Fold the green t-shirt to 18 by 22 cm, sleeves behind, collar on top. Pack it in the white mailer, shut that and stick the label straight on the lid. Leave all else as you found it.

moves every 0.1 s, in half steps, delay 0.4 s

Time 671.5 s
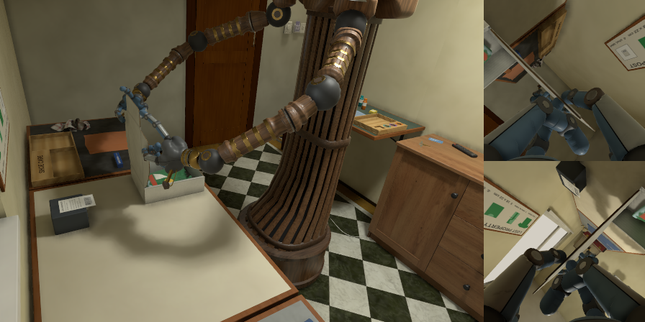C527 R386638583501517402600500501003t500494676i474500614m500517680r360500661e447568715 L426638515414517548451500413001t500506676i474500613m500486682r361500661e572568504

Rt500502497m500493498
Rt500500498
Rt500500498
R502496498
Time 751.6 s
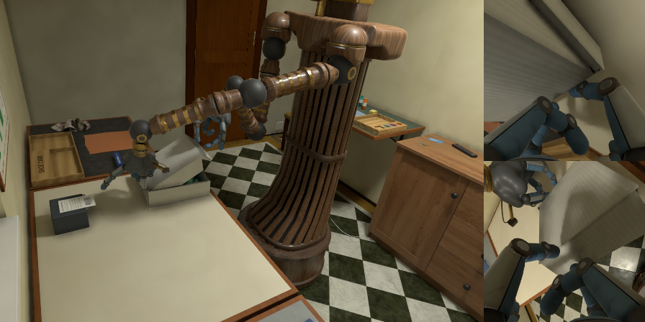C527 R471649566458579456572559536031t500476677i474500614m500527679r360500661e535669661 L412686534486595528543531415031t500524676i474500613m500473679r361500661e517584541

R492510499498500498500
R490510498
R490508498500500500500
R490508498500500502500
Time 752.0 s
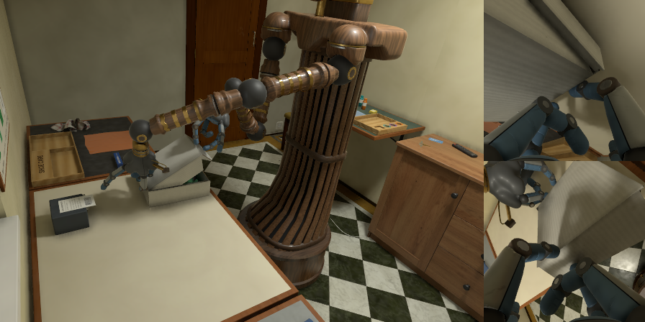C527 R469652566458579456572559536031t500476677i474500614m500527679r360500661e535670661 L412686534486595528543531415031t500524676i474500613m500473679r361500661e517584541

R491510496m501500500
R493514497500500502500m502501500
R496514499497500504500m502502501
R498512502497500506500m503503501
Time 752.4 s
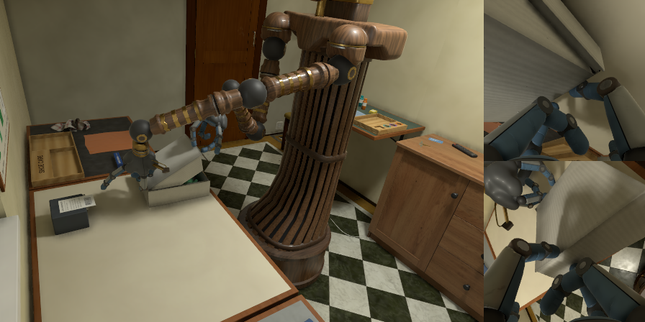C527 R467654565458579455572559536031t500476677i474500614m499527679r360500661e535670662 L412686534486595528543531415031t500524676i474500613m500473679r361500661e517584541

R500512502497500506500m502503502
R502512502497500506500 Lt500498498
R504514503497500506500m501501502 Lt500497497
R502512502497500506500m499499501 Lt500497497
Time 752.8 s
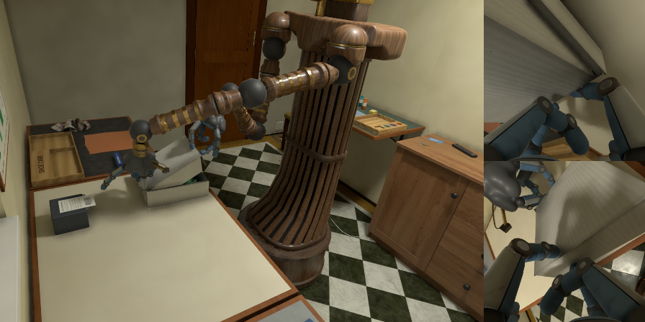C527 R466657564456578455571560536031t500476677i474500614m500527679r360500661e535671664 L412686534486595528543531415031t500524676i474500613m500473679r361500661e517584541

R502512502497500506500m498497499 Lt500498497
R504512503497500506500m497496498 Lt500500498
R504512503497500506500t500503497m496497497 Lt500503499
R504510503 Lt500503499
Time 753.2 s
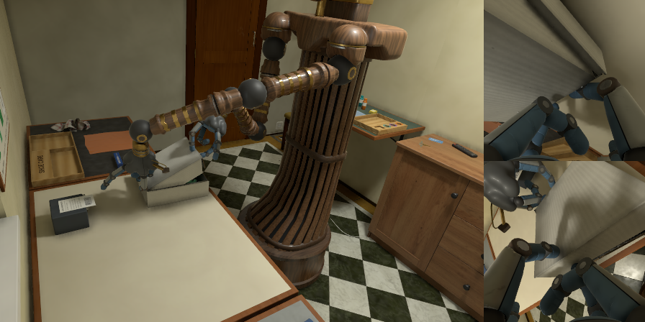C527 R466659564454575453569564534033t500476677i474500614m501529680r360500661e537672668 L412686534486595528543531415028t500521674i474500613m500473679r361500661e517584541

R504512503497500504500t500504497 Lt500501499
R504508503497500506500t500504496m500499499 Lt500497497
R503506505t500503497m502500500 Lt500493496
R504504503m504500501 Lt500492498
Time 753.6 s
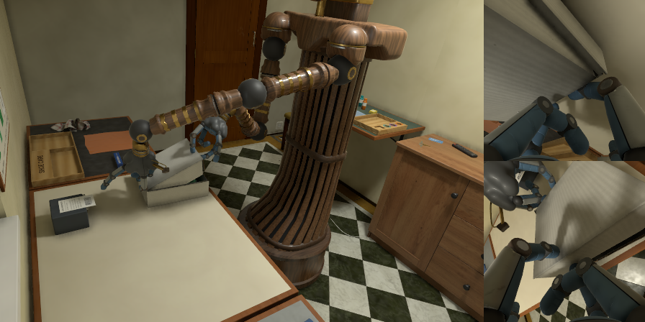C527 R466662564451573452567566533030t500476675i474500614m498527678r360500661e539674672 L412686535486595528543531415030t500522672i474500613m500473679r361500661e517584541

R504504503500500502500 Lt500492500
Rt500503498m502500501 Lt500493498
Rt500505496m502499500 Lt500497497
Rt500506495m502498500 Lt500505500
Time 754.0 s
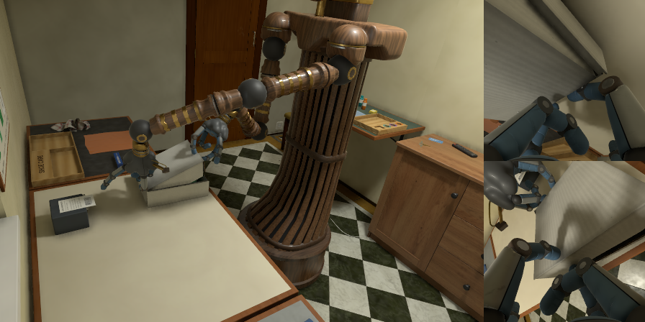C527 R467664565450571451565568532029t500479673i474500614m498528678r360500661e540675675 L412686534486595528543531415024t500517668i474500613m500473679r361500661e517584541

Rt500505497m502497500 Lt500510502
Rm502496499 Lt500511503
R500500502498500502500t500505496m501494497 Lt500513505
R500502502 Lt500511507
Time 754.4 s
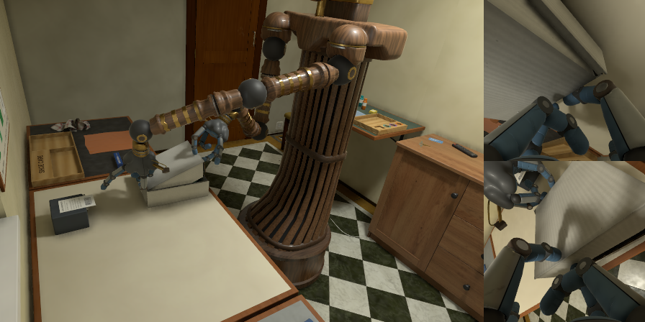C527 R467664565449571451565569532027t500482670i474500614m500529680r360500661e540675675 L412686534486595528543531415019t500512666i474500613m500473679r361500661e517584541

R500504502499498504500 Lt500506507
R500506502499498506500 Lt500492500
R499508504497500506500 Lt500481492
R499508504497500504500 Lt500481491
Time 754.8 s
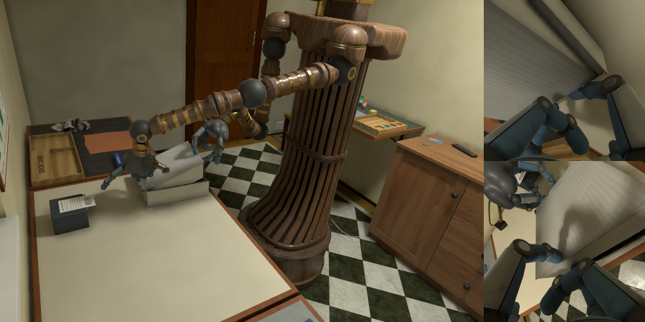C527 R467664565449570451565569532023t500484668i474500614m501528679r360500661e540675676 L412686534486595528543531415035t500527672i474500613m500473679r361500661e517584541

R500508502497500504500 Lt500484491
R500508502497500506500 Lt500493495
R502510502497500506500 Lt500504500m501500499
R504512503497500506500 Lt500513505
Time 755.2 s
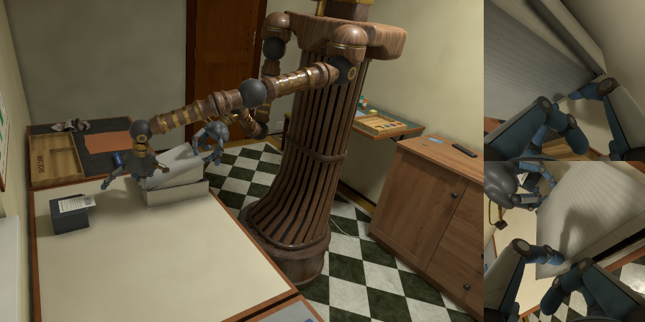C527 R467666565447568450562572532022t500486667i474500614m501527679r360500661e541676679 L412686534486595528543531415021t500513669i474500613m500473679r361500661e517584541

R504512503497500506500 Lt500515508m502500499
R504510503497500506500 Lt500512504m502499499
R504512503 L506498503t500509501m502499500
R504512503497500504500 Lt500508500m502498501
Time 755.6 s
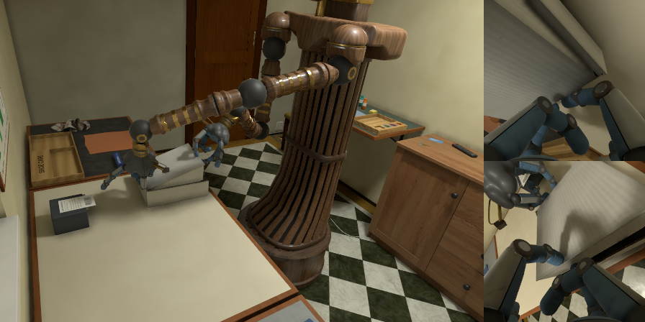C527 R467668565445565448560574530022t500486666i474500614m501527679r360500661e542677683 L412686535486595528543531415019t500512666i474500613m500473679r361500661e517584541

R504512503 Lt500501498m502498502
R502514500
R502514500
R502512502
